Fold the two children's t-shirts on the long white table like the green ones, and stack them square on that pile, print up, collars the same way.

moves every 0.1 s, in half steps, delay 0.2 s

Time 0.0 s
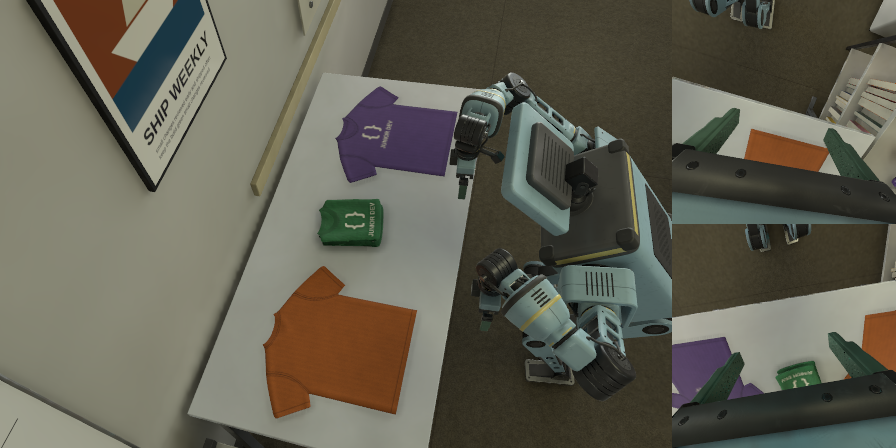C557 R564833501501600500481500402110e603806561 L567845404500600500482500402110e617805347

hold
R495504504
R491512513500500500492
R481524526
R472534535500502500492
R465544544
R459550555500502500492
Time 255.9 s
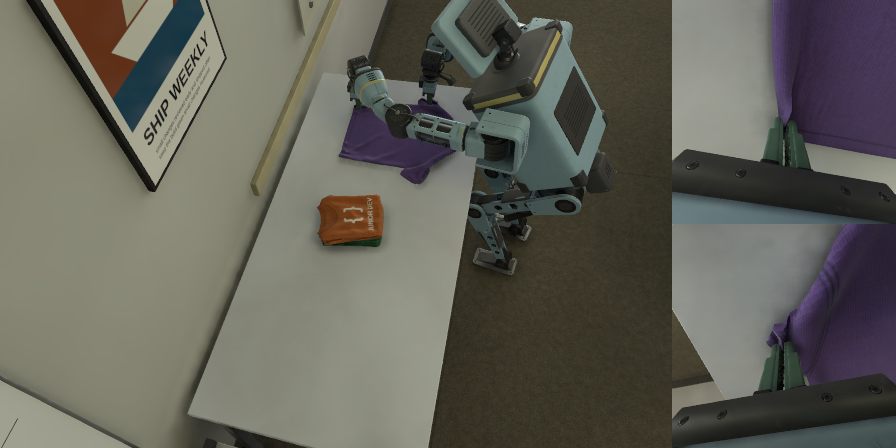C557 R558910662500600500475500403004e598861726 L485911661495600502475500403005e523861592

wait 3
R499500497 L497508496
R498494495 L497506496
R498488492 L497504494500500500500
R496480491497500501500 L498500492503500499500
R496474486 L498498492504500500500
R495468484 L498494495504500500500
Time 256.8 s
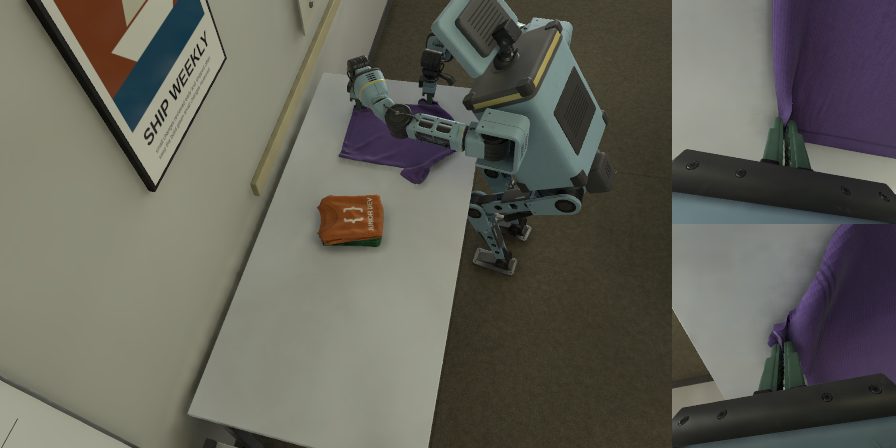C557 R557909661500600500475500403003e597861725 L484911661495600502475501403005e523861592

R494464478 L498490492504500500500
R492462473497500501500 L499488490504500500500
R492464468 L499490490504500500500
R492464468497500501500 L497490489504500500500
R491466466 L497492489504500500500
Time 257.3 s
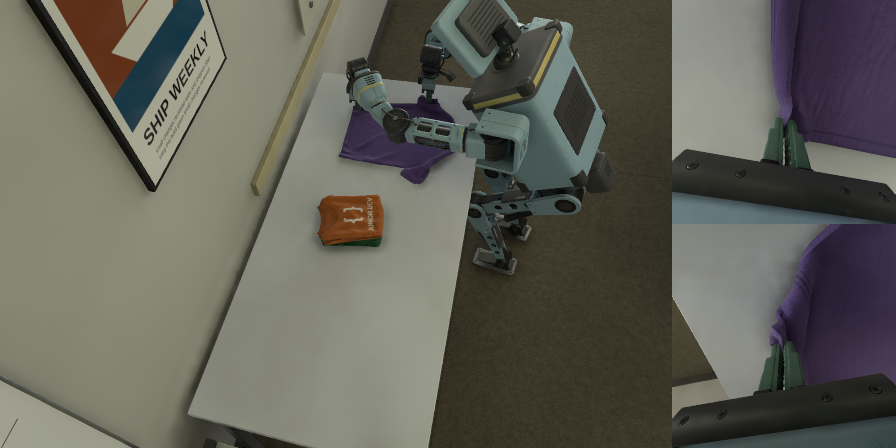C557 R556899655500600498475498403003e593855721 L484909658495600506475505403005e520861585

R491466466497500501500 L497492489506500501500
R490466465 L497492489506502501500
R490468465497500501500 L497490489507502499500
R489470462497500501500 L497490489507500499500
R490474460497500501500 L496492486509500500500
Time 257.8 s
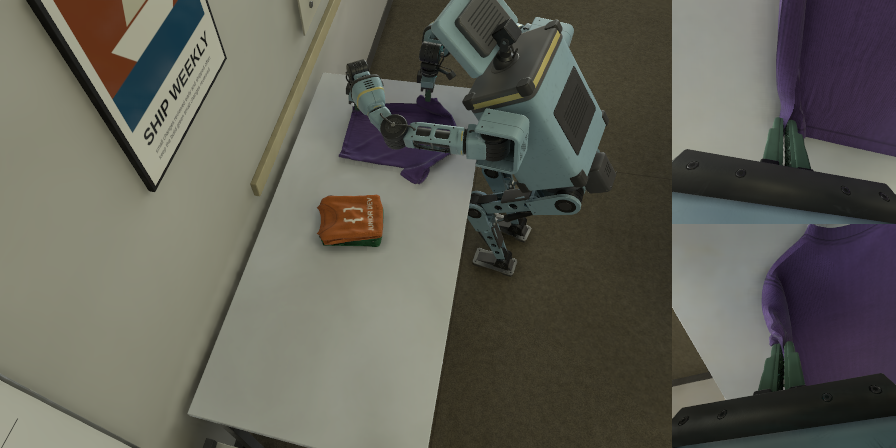C557 R554890647499600496475496403003e588851715 L483906656494599511474509404005e518862580

R489484458496500500500 L498496487511502501500
R489498458495500502500 L496498486512502499500
R488516459 L495500488512502499500
R489530462496500503500 L498506487509500500500
R490534465 L497508489509500500500
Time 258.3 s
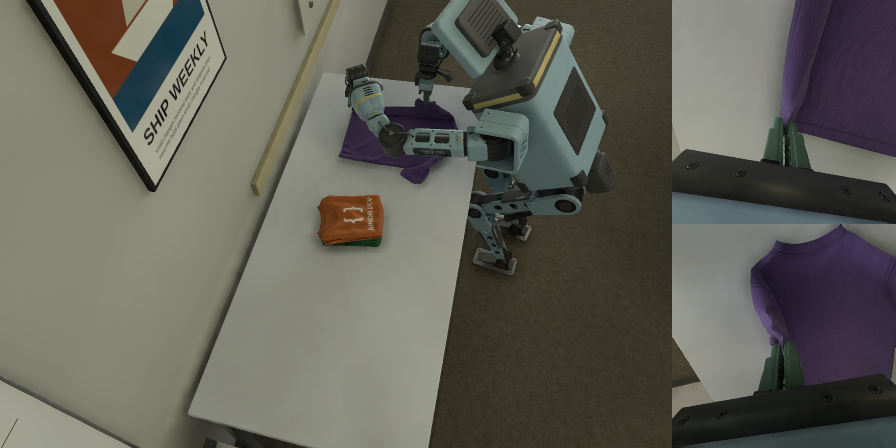C557 R551885636498600493475493404003e583848707 L482905652494598520473518405005e516864572

R490534467497500501500 L497508489506502501500
R490536467497500501500 L499508490506502501500
R491536466497500501500 L498508492507500499500
R490536467497500501500 L497506494507500499500
R492536468497500501500 L498506495506502501500
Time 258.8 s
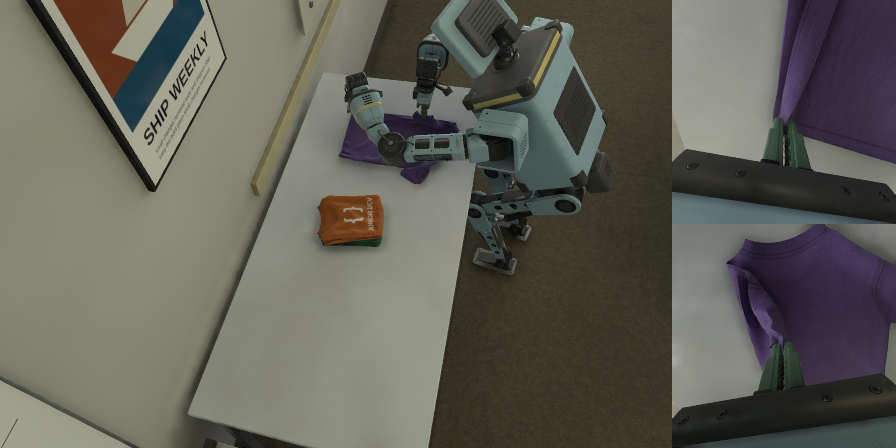C557 R548894626497599490475490404003e580853700 L481906649493596527472524407005e516867565

R492532473497500501500 L499506493506502501500
R493528476497500501500 L498504495507500499500
R494524481497500501500 L498504495507500499500
R497520485 L498504495
R497514489497500501500 L499504497504502500500
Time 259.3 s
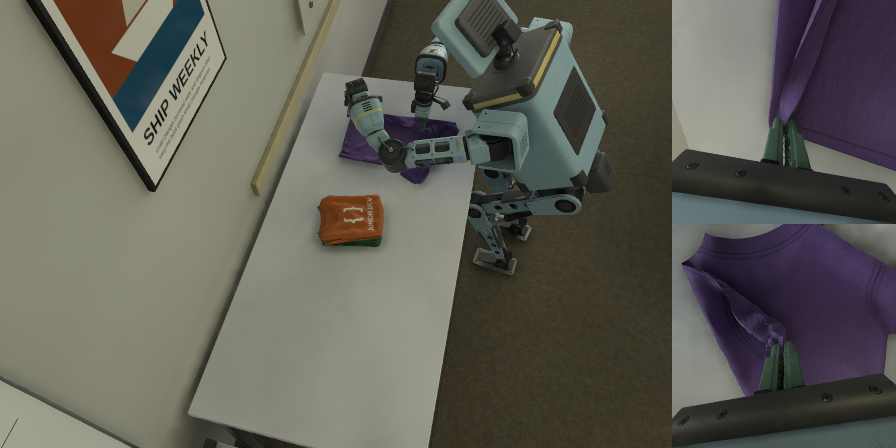C557 R546903618497599488475488404003e578858694 L481908648493594534471530409005e516870560

R497510494
R499506497
hold
hold
hold
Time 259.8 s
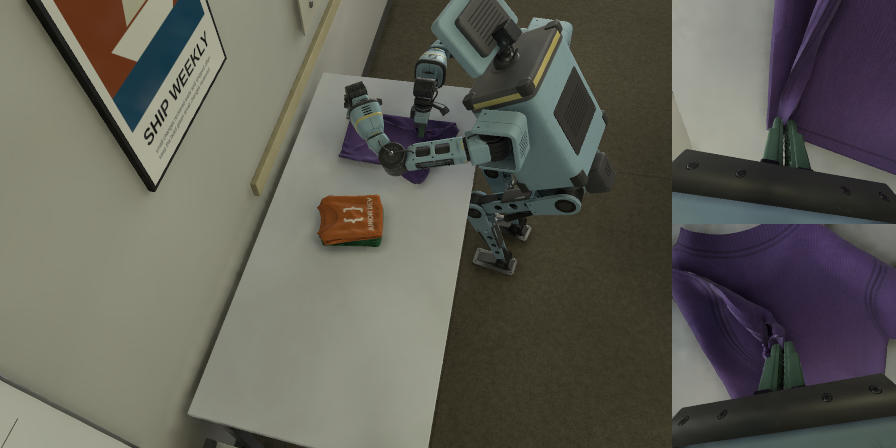C557 R545906615497599486475486404004e577861692 L481909647493593537470533410005e516871558

R497500496 L499498497499500502503
R497502494499500502505 L499496497497498501507
R498502492 L497496496495498502500
R498500492499500502515 L498498495491498504509
R497500489 L498500492486498504500
R496502486497500501500 L497502489484496505500e498480512
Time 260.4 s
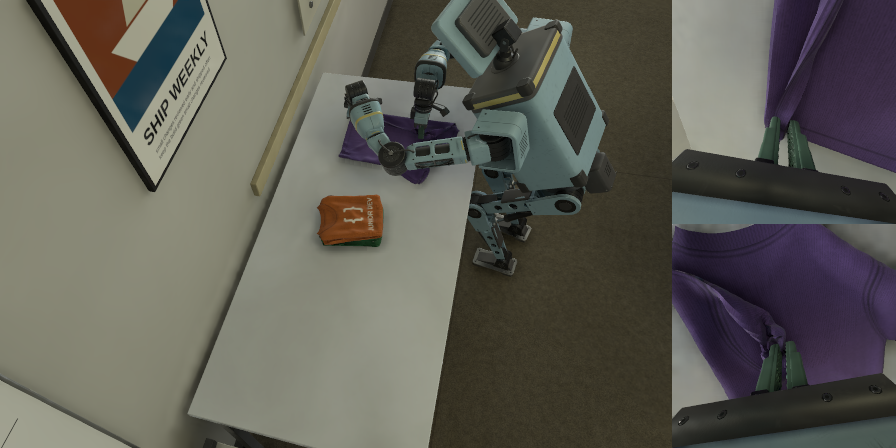C557 R545907614496599486475485404014e577861691 L480908646492594534471530409019e516870559

R496502482496500500500 L495500484484496505500
R494502477496500500500 L494498478484498505500
R493502471495500502500 L494500474485498503500
R491500470495500502503 L492500473486496504500
R490498472495500502500 L491500470488498505500
